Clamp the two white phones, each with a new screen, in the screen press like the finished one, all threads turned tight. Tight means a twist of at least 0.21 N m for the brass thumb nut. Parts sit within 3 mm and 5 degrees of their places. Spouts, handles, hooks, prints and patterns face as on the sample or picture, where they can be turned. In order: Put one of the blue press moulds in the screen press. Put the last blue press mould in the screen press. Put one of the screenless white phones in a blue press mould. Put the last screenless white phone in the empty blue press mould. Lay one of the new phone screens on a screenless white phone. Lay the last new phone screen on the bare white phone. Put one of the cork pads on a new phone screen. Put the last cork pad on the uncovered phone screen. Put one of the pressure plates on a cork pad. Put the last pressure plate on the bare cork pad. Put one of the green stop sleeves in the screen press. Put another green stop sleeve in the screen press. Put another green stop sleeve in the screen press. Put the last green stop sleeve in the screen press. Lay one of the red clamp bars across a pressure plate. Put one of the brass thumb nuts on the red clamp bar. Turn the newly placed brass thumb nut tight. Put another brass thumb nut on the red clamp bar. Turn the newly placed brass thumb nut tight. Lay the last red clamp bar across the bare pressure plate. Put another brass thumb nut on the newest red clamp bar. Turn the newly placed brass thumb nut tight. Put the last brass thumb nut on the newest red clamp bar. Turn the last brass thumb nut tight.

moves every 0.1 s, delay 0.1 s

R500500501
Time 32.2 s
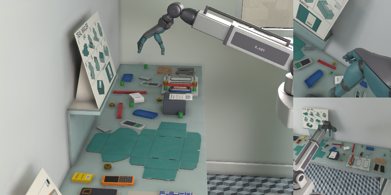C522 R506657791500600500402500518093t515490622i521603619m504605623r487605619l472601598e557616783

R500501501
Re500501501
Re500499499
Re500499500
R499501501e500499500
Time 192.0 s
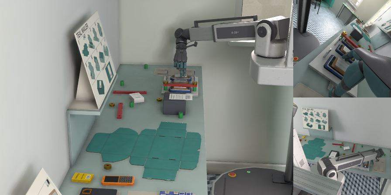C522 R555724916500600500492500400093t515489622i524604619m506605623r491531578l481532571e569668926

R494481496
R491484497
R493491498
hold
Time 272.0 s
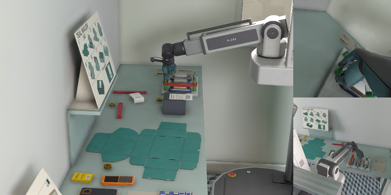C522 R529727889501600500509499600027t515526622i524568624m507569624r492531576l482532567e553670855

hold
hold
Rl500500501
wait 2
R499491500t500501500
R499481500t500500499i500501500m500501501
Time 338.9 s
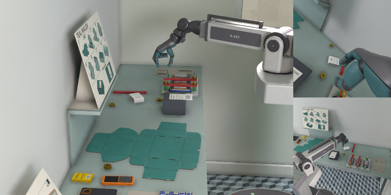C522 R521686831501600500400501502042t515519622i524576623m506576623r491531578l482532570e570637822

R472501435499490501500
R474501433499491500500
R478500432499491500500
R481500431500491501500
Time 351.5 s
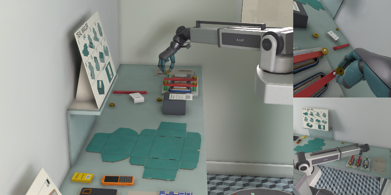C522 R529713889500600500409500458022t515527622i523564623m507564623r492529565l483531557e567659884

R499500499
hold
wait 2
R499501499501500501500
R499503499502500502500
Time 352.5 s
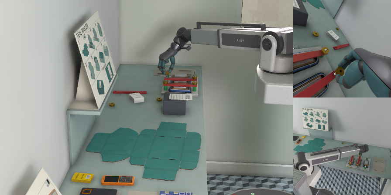C522 R529714888498600502409499458022t514527622i523564623m507564623r492529565l483531557e568661882

R499506500
R499498500
hold
hold
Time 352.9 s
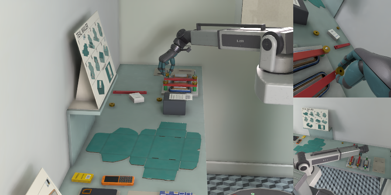C522 R529715889498600502409499458022t514527622i523564623m507564623r492529565l483531557e568662882

hold
hold
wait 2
R498499499
R498500499
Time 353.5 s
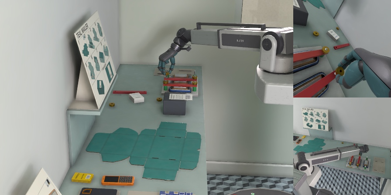C522 R529715889498600502409499458022t514527622i523564623m507564623r492529565l483531557e568662882

R498502500t503518494m499491496
R499504500
R499506499
R498507499
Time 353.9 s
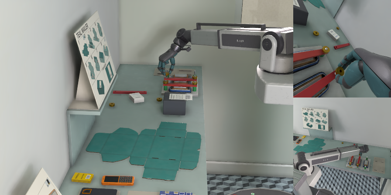C522 R529716889498600502409499458022t515527622i523564623m506564622r492529565l483531557e568662882

R498506500
R499505500
R499504500
hold
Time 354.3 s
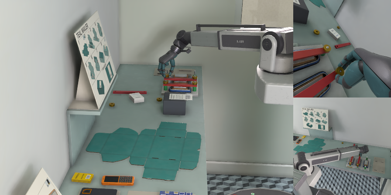C522 R529718889498600502409499458022t515527622i523563623m506563622r492529565l483531557e568665883

hold
Rt501514496i499494499m500494499
Rt500505499i500498500m500498500r500500499l501500500
Rt500499500i500501500m500501500r500500501l501500500
Rr499500500l500500501
Ri500501500r500500499l500500501
Rt500500499i500501500m500501500r500500499l499500500
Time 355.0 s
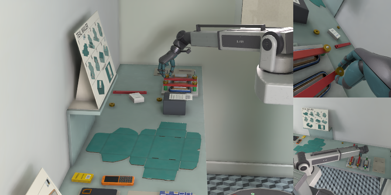C522 R529719889498600502409499458025t515524622i523565623m506564622r492529565l483531557e567665883

Rt500498500i500503500m500504500l501500500
Rt500494500i500508500m500509500r500500503l500500504
Rt500491500i500511500m500511500r500501506
Rt500494500l500500509
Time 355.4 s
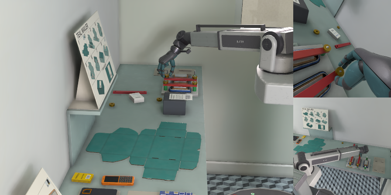C522 R529719889498600502409499458034t515521622i523570623m506570623r492528567l483531558e567665882

Rt500498500
Rt500501500m500502500r500501503l500501508
Rr500501503
Rr499501503l500501505
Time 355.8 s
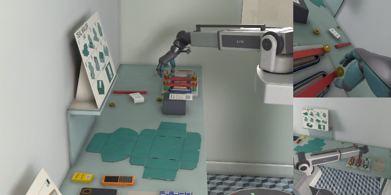C522 R529719889498600502409499458044t515517622i523577623m506577623r492530574l482531567e567665882

Rr499501503l500501502
Rr499501503l500501502
Rl500501502
R498500499r500500501
R494501498498500499500
R490502496498500498500
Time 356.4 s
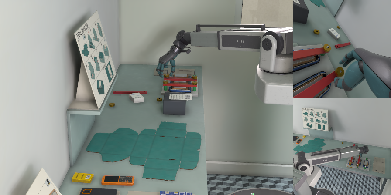C522 R529719888498600502409499458044t515518622i523577623m506577623r491532578l481532570e567665882

R491502489498500498500
R493500481
R488500480t502505499
R480501486t501508499
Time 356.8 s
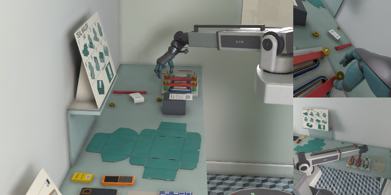C522 R526719885500600500409500458050t514512623i523577623m506577623r491531578l481532570e564665880

R476501499t499510498
R479501512t496509499
R489501521
R500501523t494501500
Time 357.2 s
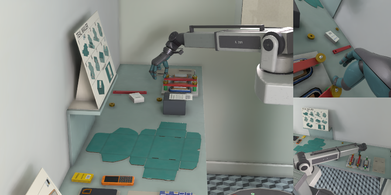C522 R518719883500600499409500458040t519521621i523577623m506577623r491531578l481532570e557665879

R512500517t497498500
R520500509t498495501
R521500496t501494501
R517500486t503493501
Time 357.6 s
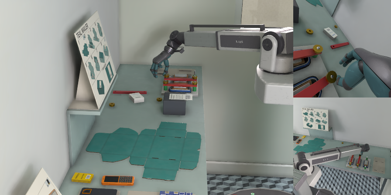C522 R523719890500600500409499458038t511524621i523577623m506577623r491531578l481532570e562665885

R507500478t507494501
R495500476t510499501
R483501481t510504500
R476501491t505507499
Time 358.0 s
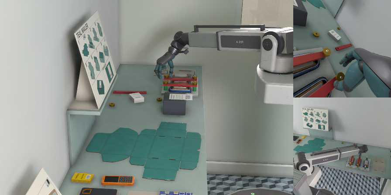C522 R526719884500600500409500458051t514511623i523577623m506577623r491531578l481532570e564665879

R477501505t500509499
R483501516t496508499
R494501522t494505499
R506501522t492500499
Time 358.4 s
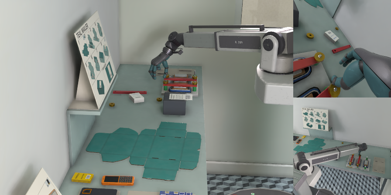C522 R517719885500600499409500458039t523523621i523577623m506577623r491531578l481532570e556665883

R516501514t492495500
R522501504t493491501
R520501491t497488502
R514501482t502488503
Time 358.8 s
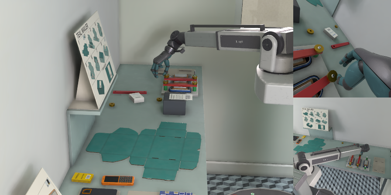C522 R522719890500600500409500458035t510527619i523577623m506577623r491531578l481532570e561665885

R501500477t507492502
R489500477t511498501
R479501486t510504500
R475502497t505509499
